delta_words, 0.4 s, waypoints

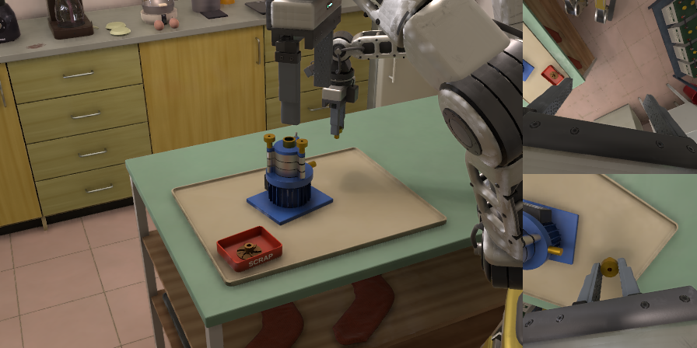R 171 654 1407, -1 100 0, 43 0 90, 26. L 47 274 686, 0 100 0, -37 0 -93, 110. Base. Camera 804, -1 49 87, 100 3 0

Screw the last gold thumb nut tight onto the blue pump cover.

R left 37 up 78 near 26 ccw 18 close 10 L right 0 B500500500
